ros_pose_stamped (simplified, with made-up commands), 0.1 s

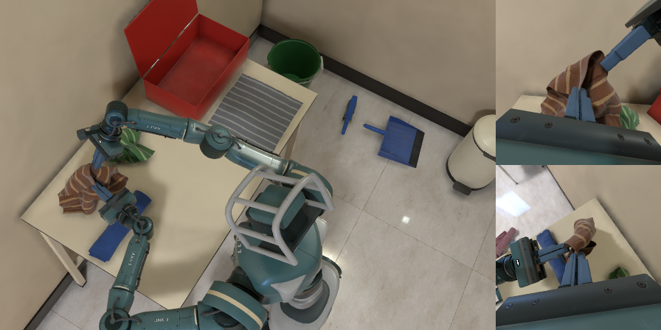R 642 40 225, 16 47 -87, 94 -33 0, 2. L 619 87 165, 98 -19 -2, -19 -98 0, 2. Base. Camera -71 557 1758, 18 -44 -88, -87 -50 7
right_pose: {position: {x: 0.6423, y: 0.0404, z: 0.2255}, orientation: {x: -0.788, y: -0.559, z: -0.210, w: 0.152}}
right_gripper: {position: 0.0024}
left_pose: {position: {x: 0.6187, y: 0.0873, z: 0.1646}, orientation: {x: 0.711, y: -0.070, z: 0.696, w: 0.065}}
left_gripper: {position: 0.0019}
base: {forward: 0.0000, left: 0.0000, turn_left: 0.000}

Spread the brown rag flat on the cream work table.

right_pose: {position: {x: 0.6402, y: 0.0381, z: 0.2294}, orientation: {x: -0.777, y: -0.572, z: -0.211, w: 0.157}}
right_gripper: {position: 0.0045}
left_pose: {position: {x: 0.6187, y: 0.0903, z: 0.1726}, orientation: {x: 0.704, y: -0.122, z: 0.689, w: 0.117}}
left_gripper: {position: 0.0000}
base: {forward: 0.0000, left: -0.0002, turn_left: -0.001}
